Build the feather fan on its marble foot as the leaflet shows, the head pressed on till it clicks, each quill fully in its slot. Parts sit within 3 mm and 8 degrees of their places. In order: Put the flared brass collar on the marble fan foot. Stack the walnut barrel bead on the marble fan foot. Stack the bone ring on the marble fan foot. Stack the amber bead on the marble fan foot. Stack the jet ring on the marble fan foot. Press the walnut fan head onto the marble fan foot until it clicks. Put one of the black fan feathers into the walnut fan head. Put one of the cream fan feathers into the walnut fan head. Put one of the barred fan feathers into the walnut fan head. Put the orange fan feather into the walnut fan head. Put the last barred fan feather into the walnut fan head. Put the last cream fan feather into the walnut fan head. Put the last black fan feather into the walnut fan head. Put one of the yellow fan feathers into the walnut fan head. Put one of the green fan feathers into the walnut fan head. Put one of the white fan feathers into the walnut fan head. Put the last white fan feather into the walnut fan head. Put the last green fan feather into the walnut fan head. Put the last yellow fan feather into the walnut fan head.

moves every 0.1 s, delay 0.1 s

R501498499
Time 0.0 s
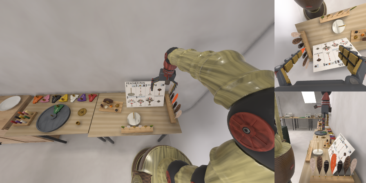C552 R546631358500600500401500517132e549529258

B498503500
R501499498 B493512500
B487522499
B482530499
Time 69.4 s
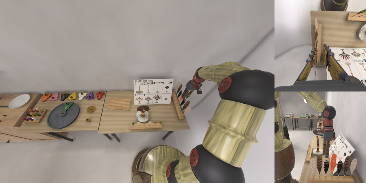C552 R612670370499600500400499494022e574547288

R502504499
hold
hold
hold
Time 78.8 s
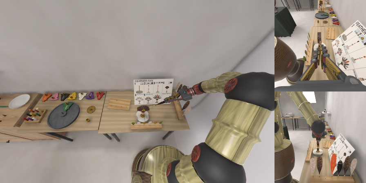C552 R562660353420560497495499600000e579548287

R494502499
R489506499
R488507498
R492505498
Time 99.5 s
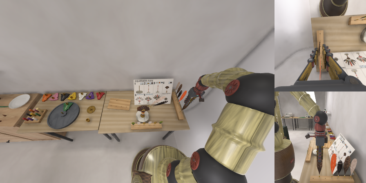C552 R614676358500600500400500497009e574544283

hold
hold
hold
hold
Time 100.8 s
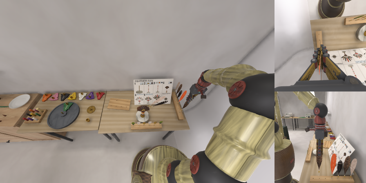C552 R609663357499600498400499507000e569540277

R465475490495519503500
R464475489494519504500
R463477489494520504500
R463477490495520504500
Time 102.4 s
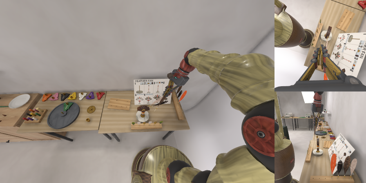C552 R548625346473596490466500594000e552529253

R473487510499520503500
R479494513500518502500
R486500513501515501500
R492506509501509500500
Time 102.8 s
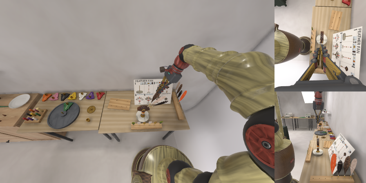C552 R539623351470595496491501600000e551529253

R495509503501504500500
hold
R500501498
hold
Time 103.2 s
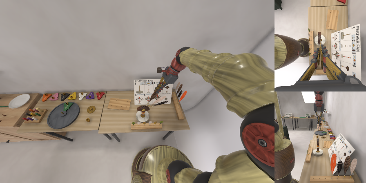C552 R537625352469595498494500600000e551529253

hold
hold
hold
R502498499
hold
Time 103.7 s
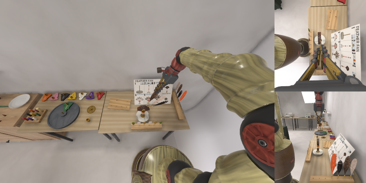C552 R537625352470595498494500600000e551529253

hold
hold
R501499498
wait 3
R502501499500501501500
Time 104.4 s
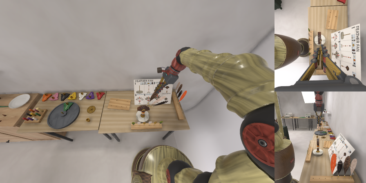C552 R538625352470595498494500600000e551529253

R502504499500501502500
R501505499
R499505499
R498504498
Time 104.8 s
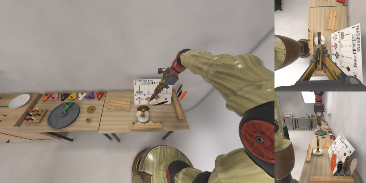C552 R538628353468595498495500600000e551529254

R498504498
hold
R501500498
hold
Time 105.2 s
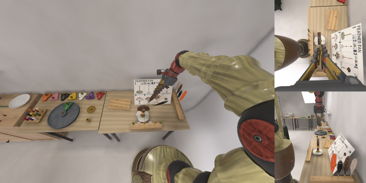C552 R537629353468595498495500600000e551529254

hold
R499505499
R497511499
R496512498
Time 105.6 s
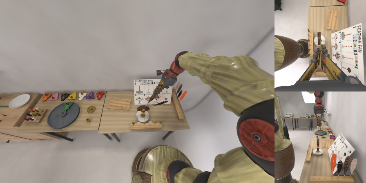C552 R536632353468595498495500600000e551530256

R498507498
R500502498
R501499498500500500510
R501499498500500500508
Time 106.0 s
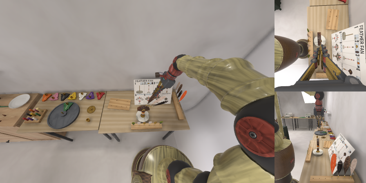C552 R535634352468595498495500600000e551530256

hold
hold
hold
hold
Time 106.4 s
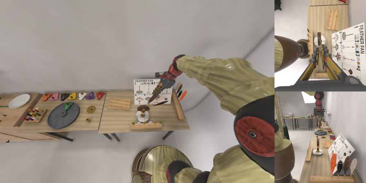C552 R535635352468595498495500600014e551530256

R501498499
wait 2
R504490499
R507481499
R510472499
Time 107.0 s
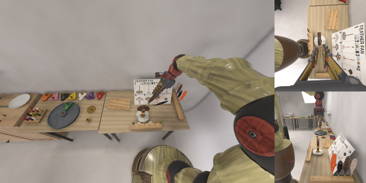C552 R536632352468595498495500600014e551530255

R511471498500499500508
R512477500501497500500
R514486502501494499500
R520495504501490498500
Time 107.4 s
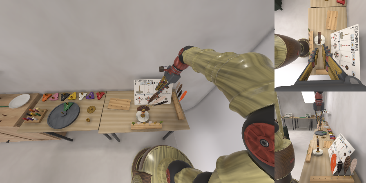C552 R541622353468595498492499600014e552529254

R527499507502485497500
R532503508503483497500
R533506509503482497500
R533509510503481497500
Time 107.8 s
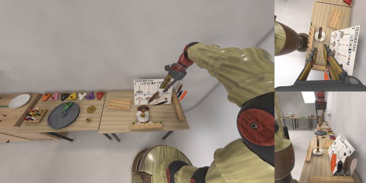C552 R552623356472596495471497596022e554530260

R533511512503481497500
R533513512504482497500
R533514512504482496500
R533514512504481496500
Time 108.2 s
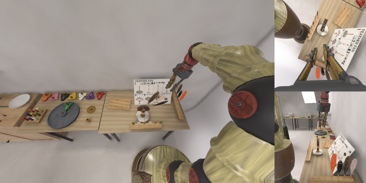C552 R565628361478597492446494584022e558533269

R533514512503481496500
R533514513504482497500
R532515513504482497500
R532515512504482496500
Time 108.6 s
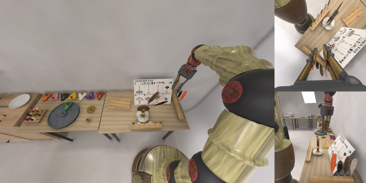C552 R579635367484598492425493566022e562536277

R533514512504481496500
R532514513504481496500
R532515513504482497500
R531515513504482497500
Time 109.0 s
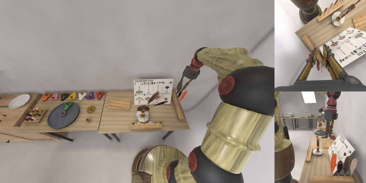C552 R592642373490599493410494543022e566540284

R531515513504482496500
R531515513504482496500
R529516512504482496500
R525516510504483497500
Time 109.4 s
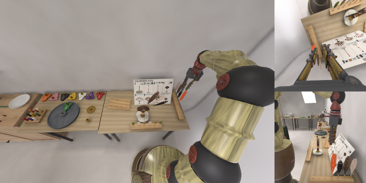C552 R605649379496600496402496517022e571545290

R521515508503485497500
R514513505502490497500
R507510502502494498500
hold
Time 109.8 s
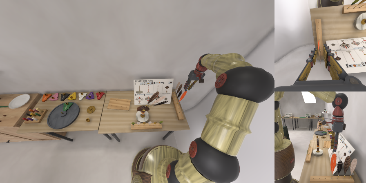C552 R613656382499600499400499499022e574548293

R499500499
R499498499
hold
hold
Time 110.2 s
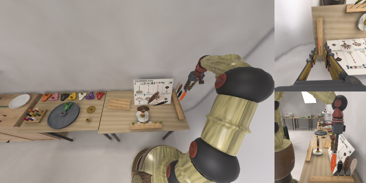C552 R613657382500600500400500497022e574547293

hold
R499498499
R498498499
hold
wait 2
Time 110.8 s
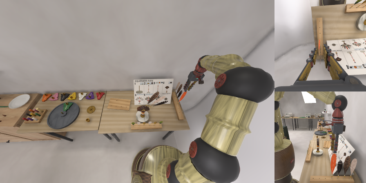C552 R613657382500600500400500497022e574547293

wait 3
R500506498
R500515498
R500524498
R500526499
R500524499
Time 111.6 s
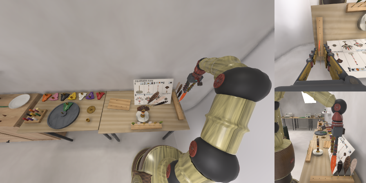C552 R613664382500600500400500497022e575550295

R499517499
R499508498
hold
hold
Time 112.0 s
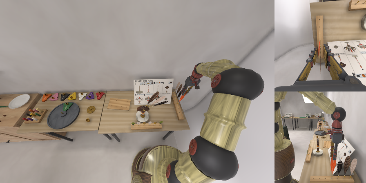C552 R613671382500600500400500497022e575552296

hold
R500499499500500500478
hold
hold
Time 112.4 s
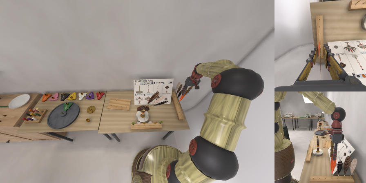C552 R613671382500600500400500497022e576552297

hold
hold
hold
hold
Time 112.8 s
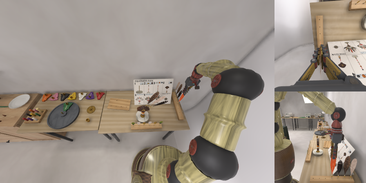C552 R613671382500600500400500497001e576552297

hold
hold
hold
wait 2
R499491499
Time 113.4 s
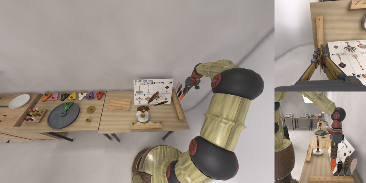C552 R613671382500600500400500497000e576552297

R499484499
R500478499
R498476498500501500500
R486473495500507500500
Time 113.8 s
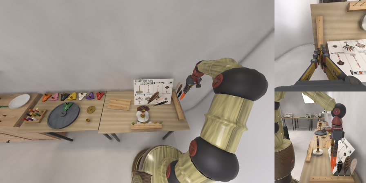C552 R613663382500600500400500498000e574549294

R472472492501513501500
R460472489501517501500
R454472488500519501500
R452473487500520501500
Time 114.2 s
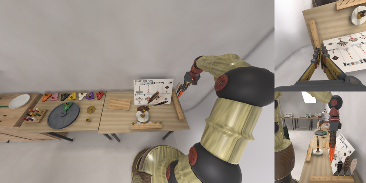C552 R598652378500600501402499521000e566542285

R452474487500520502500
R451474487500520502500
R451474487499520502500
R451474487500520502500
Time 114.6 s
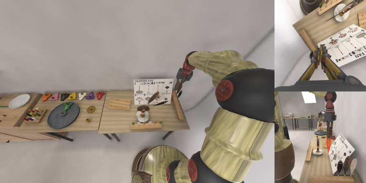C552 R578642374499600502412498548000e558536275

R452475486500520502500
R452474486500520502500
R452474486500520502500
R451474487500520503500
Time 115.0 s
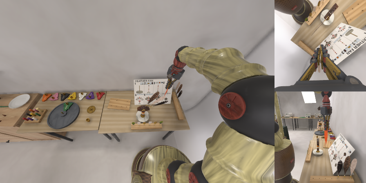C552 R558632368499600503430497571000e552532265

R452475487500520503500
R452475486499520503500
R452475486499520502500
R453476485499520502500
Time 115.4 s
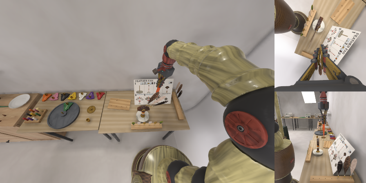C552 R537622363498600504454495588000e548530258

R455477484499520502500
R459481481499520501500
R464486480498520500500
R474493480497517500500
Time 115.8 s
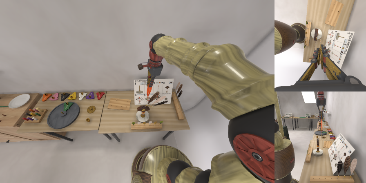C552 R520614356499600503481496598000e546529253

R484499483497513499500
R494505488497508499500
R499508494498504500500
R501506497
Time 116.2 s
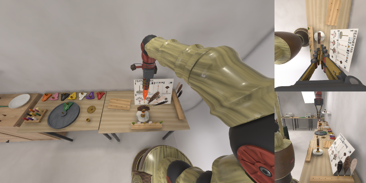C552 R515616351500600500494500600000e546529252

hold
R500498498
hold
hold
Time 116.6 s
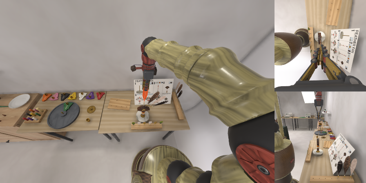C552 R515617351500600500495500600000e546529252

hold
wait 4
R502498498
hold
hold
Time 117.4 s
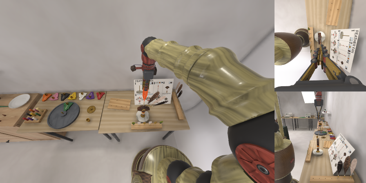C552 R515617351500600500495500600000e546529252

hold
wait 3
R502501499
R502504500
R501506500
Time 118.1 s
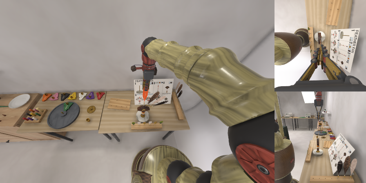C552 R515618351500600500495500600000e546529253

R501505499
R501505498
R501504498
hold
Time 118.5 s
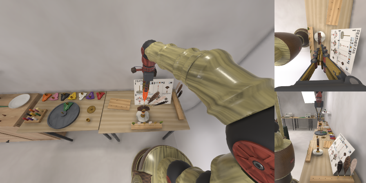C552 R515621351500600500495500600000e545529253

hold
hold
R501505499
R501511499
R501513498
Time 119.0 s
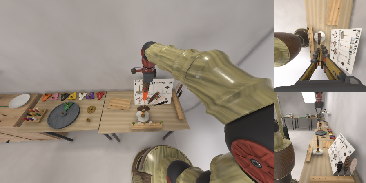C552 R515624352500600499495501600000e545529254

R501508498
R501503498
R502499499500500500510
R501499499500500500508
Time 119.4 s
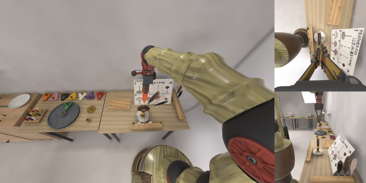C552 R515626352500600500495500600000e545530254

R501499499
hold
hold
hold
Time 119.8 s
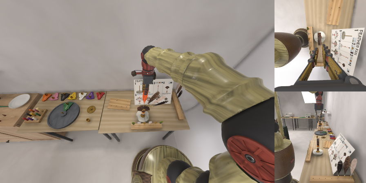C552 R515626351500600499495501600014e545530254

hold
hold
R501490499
R501480499
R501471498
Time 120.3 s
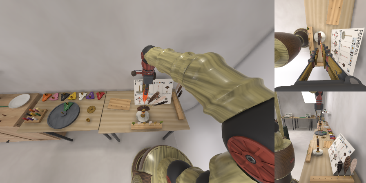C552 R515624352500600500495500600014e545529253

R502468498500499500508
R506474499500497500500
R512483501500494500500
R523491505499489500500
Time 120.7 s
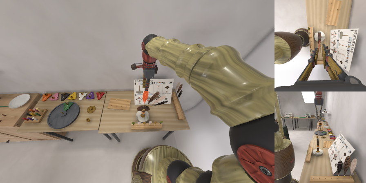C552 R517613352500600500492500600015e546528252

R534496511499485500500
R541505516500482500500
R544512519500481500500
R544517522500481499500
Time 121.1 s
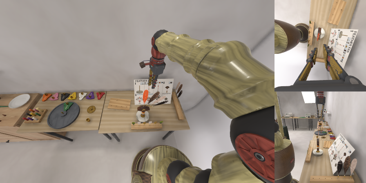C552 R531613357499600499469501595022e548529256

R544519524501481499500
R544521525501481499500
R544521525501481500500
R544521525501481500500
